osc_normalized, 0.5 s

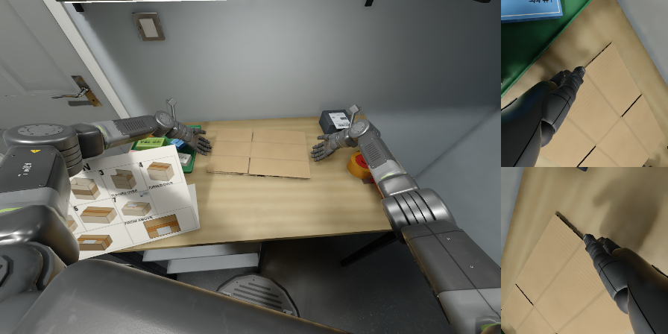R 662 -70 98, 7 95 -30, 43 -30 -85, 29, tips 56 104 75, 27 143 97, 5 152 104, -16 143 100, -40 123 85. L 598 300 100, 34 -91 -25, -32 -36 87, 28, tips 55 -104 74, 27 -144 97, 4 -150 107, -15 -143 100, -40 -123 85. Base. Head 14 52. Camera 62 19 644, 60 15 -78, 24 -97 0

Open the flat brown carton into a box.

[-0.008, 0.081, 0.040, 0.000, 0.000, 0.000, 0.37, 0.000, 0.000, 0.000, 0.000, 0.000, 0.000, -0.007, 0.002, -0.002, -0.008, 0.018, -0.020, 0.000, 0.000, 0.000, 0.017, -0.078, 0.015, 0.000, 0.000, 0.000, 0.42, 0.000, 0.000, 0.000, 0.000, 0.000, 0.000, 0.001, 0.007, 0.009, -0.016, -0.005, -0.011, 0.000, 0.000, 0.000, 0.000, 0.000, 0.000, 0.000, 0.000]
